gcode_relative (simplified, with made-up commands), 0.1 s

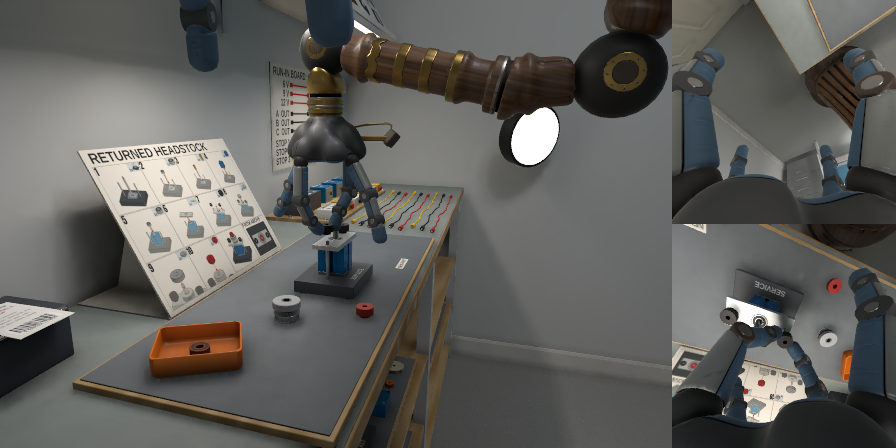R 541 -343 140, -1 0 -100, 58 81 0, 17, tips 0 -17 179, 115 0 177, 0 20 179, -129 0 171. L 559 205 368, 0 0 -100, 0 -100 0, 195, tips 0 110 179, 110 0 179, 0 -110 179, -110 0 179. Base. Camera 412 435 322, 14 -96 -23, -99 -15 0

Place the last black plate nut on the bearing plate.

T1 G91 G1 X0.1 Y0.3 Z-0.3 A0.0 B0.0 C0.0 S2.0
